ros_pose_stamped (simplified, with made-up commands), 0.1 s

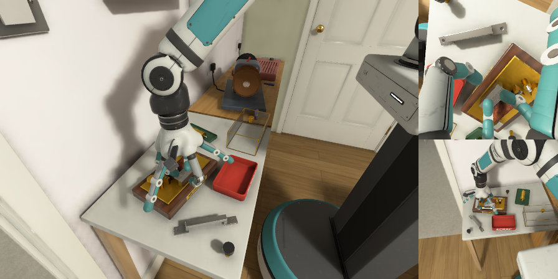R 584 293 81, -14 5 -99, 78 -60 -14, 38, tips 0 -27 133, 112 -37 129, 16 22 132, -16 22 132, -112 -37 130. Camera 447 606 443, 20 -78 -59, -96 -27 2
pose: {position: {x: 0.5839, y: 0.2928, z: 0.0809}, orientation: {x: -0.894, y: -0.442, z: 0.053, w: 0.053}}
gripper: {position: 0.0379}
thumb: {thumb_x: 0.0000, thumb_y: -0.0272, thumb_z: 0.1325}
index: {index_x: 0.1125, index_y: -0.0367, index_z: 0.1292}
middle: {middle_x: 0.0158, middle_y: 0.0217, middle_z: 0.1321}
ring: {ring_x: -0.0159, ring_y: 0.0216, ring_z: 0.1324}
little: {little_x: -0.1119, little_y: -0.0367, little_z: 0.1299}

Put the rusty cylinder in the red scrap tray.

pose: {position: {x: 0.6172, y: 0.2624, z: 0.0888}, orientation: {x: -0.842, y: -0.529, z: 0.071, w: 0.085}}
thumb: {thumb_x: 0.0000, thumb_y: -0.0271, thumb_z: 0.1325}
index: {index_x: 0.1121, index_y: -0.0369, index_z: 0.1296}
middle: {middle_x: 0.0160, middle_y: 0.0218, middle_z: 0.1321}
ring: {ring_x: -0.0160, ring_y: 0.0217, ring_z: 0.1323}
little: {little_x: -0.1127, little_y: -0.0370, little_z: 0.1291}
